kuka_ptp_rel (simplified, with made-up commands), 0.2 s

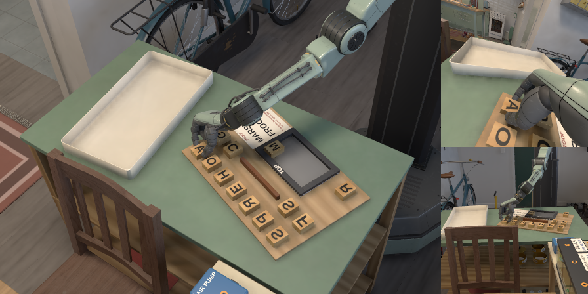R joints 30 46 31 -43 -66 110, 653 -478 837, 26 -18 -95, -50 -87 3, 17, tips 19 31 149, 20 81 150, 8 53 84, -13 49 74. Torso joints 696. Camera 1613 183 2130, -57 -35 -75, -46 88 -6

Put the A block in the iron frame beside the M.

PTP_REL {A1 -0.02, A2 -2.38, A3 7.98, A4 1.56, A5 -3.98, A6 -4.23}
GRIP(2.1)
SET_middle({middle_x 0.0, middle_y 0.1, middle_z -2.4})
SET_ring({ring_x 0.0, ring_y 0.5, ring_z -1.8})
